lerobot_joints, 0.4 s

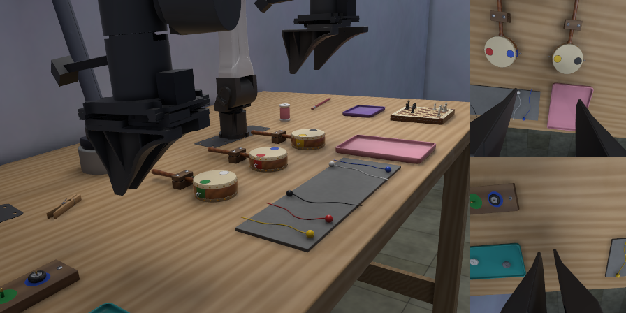R joints 20 20 85 74 91 8, 363 -187 104, 3 0 -100, -21 98 -1, 16. L joints 4 -2 95 87 89 3, 274 281 169, -1 -2 -100, 1 100 -2, 75. Camera 742 -414 256, -66 69 -30, 73 68 -6
{"right_j1.pos": 19.8, "right_j2.pos": 19.7, "right_j3.pos": 84.9, "right_j4.pos": 74.0, "right_j5.pos": 90.6, "right_j6.pos": 7.7, "right_grip.pos": 21, "left_j1.pos": 3.5, "left_j2.pos": -1.7, "left_j3.pos": 95.3, "left_j4.pos": 86.8, "left_j5.pos": 88.7, "left_j6.pos": 2.8, "left_grip.pos": 100}

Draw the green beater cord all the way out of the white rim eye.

{"right_j1.pos": 35.4, "right_j2.pos": 21.5, "right_j3.pos": 84.5, "right_j4.pos": 71.0, "right_j5.pos": 92.6, "right_j6.pos": 12.5, "right_grip.pos": 21, "left_j1.pos": -2.5, "left_j2.pos": -1.8, "left_j3.pos": 95.5, "left_j4.pos": 86.8, "left_j5.pos": 88.7, "left_j6.pos": -3.3, "left_grip.pos": 100}
